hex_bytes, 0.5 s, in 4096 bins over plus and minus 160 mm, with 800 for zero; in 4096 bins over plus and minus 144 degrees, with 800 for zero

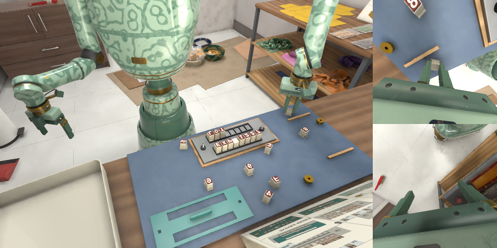R -535 583 594, 0 100 0, 98 0 -22, 110. L 366 548 643, -1 100 0, -92 -1 39, 19. Base. Camera 585, -4 69 73, 100 5 0

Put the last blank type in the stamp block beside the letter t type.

8008008008008008000008488416048017FF80EE68800800800
